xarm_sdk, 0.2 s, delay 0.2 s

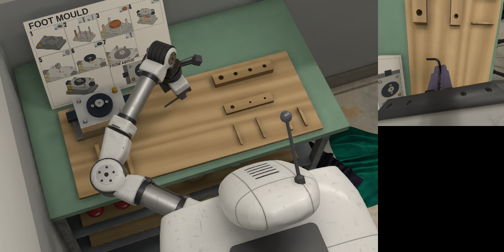R 741 1 105, -3 -24 -97, -96 -25 9, 4. Base. Camera -196 278 1684, 46 -15 -88, -30 -95 1
arm.set_servo_cartesian([741.4, 0.5, 105.1, 174.6, -12.7, -74.4])
arm.set_gripper_position(33)
base.move(0.0, 0.0, 0.0)

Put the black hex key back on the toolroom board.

arm.set_servo_cartesian([740.2, -39.4, 92.4, 186.9, -11.6, -104.2])
arm.set_gripper_position(0)
